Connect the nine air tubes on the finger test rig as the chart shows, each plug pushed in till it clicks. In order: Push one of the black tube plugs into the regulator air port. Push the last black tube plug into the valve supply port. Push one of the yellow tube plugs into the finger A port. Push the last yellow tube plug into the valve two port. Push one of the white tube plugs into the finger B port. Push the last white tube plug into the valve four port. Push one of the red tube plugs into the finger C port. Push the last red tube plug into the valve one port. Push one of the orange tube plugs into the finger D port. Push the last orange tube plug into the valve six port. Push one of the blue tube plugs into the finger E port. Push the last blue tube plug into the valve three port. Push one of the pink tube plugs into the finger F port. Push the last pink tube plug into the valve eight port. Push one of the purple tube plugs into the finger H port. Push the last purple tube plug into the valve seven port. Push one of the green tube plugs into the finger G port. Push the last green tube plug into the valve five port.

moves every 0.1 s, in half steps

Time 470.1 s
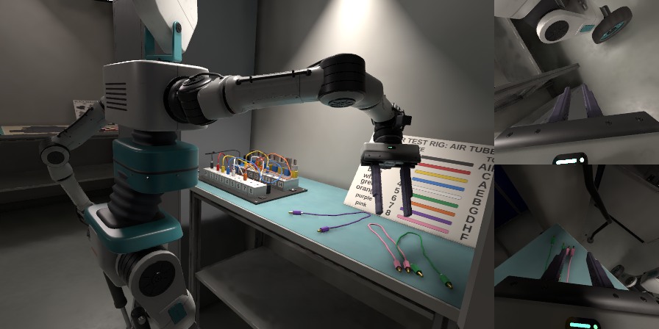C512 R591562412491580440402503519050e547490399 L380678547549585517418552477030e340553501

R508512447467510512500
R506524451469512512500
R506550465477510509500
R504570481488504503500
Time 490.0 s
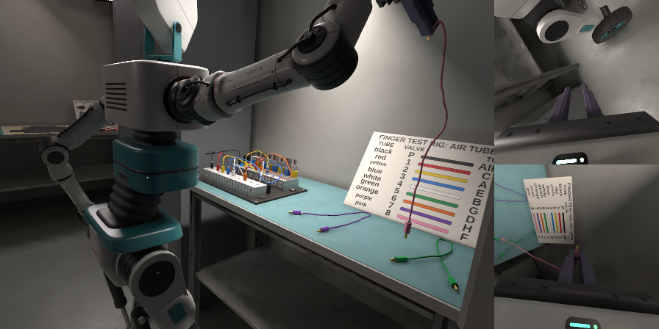C512 R604457432572560536555420523012e533483379 L380678547549585517418552477030e340553501

hold
hold
hold
hold
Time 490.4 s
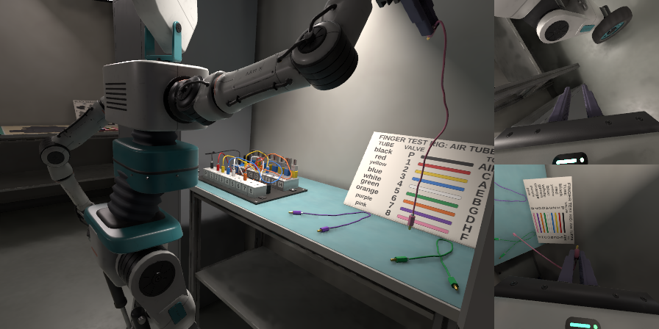C512 R604457432572560536555420524012e533483379 L380678547549585517418552477030e340553501

hold
hold
hold
hold
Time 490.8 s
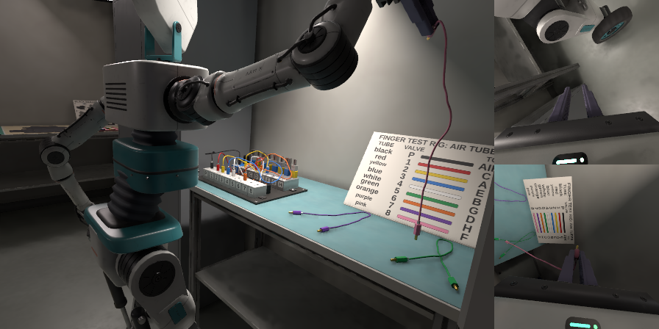C512 R604457432572560536555420524012e533483379 L380678547549585517418552477030e340553501

hold
hold
hold
hold
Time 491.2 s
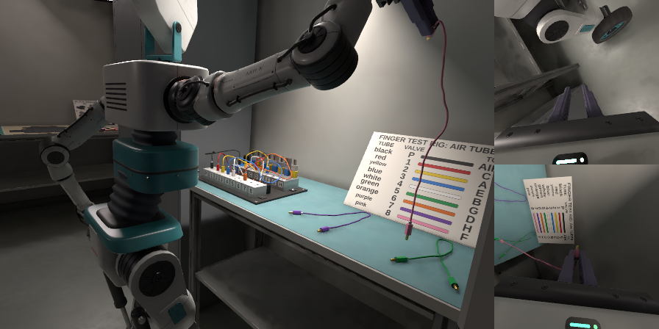C512 R604457432572560536555420523012e533483379 L380678547549585517418552477030e340553501

hold
hold
hold
hold
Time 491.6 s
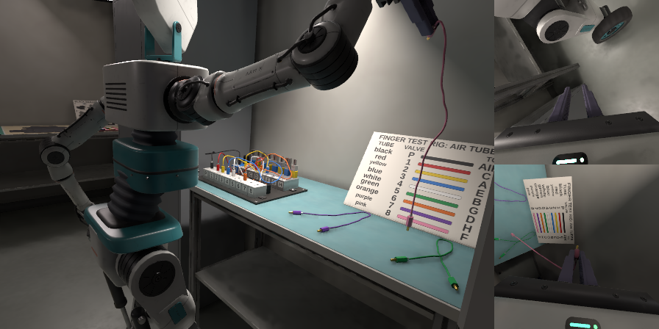C512 R604457432572560536555420524012e533483379 L380678547549585517418552477030e340553501

hold
hold
hold
hold
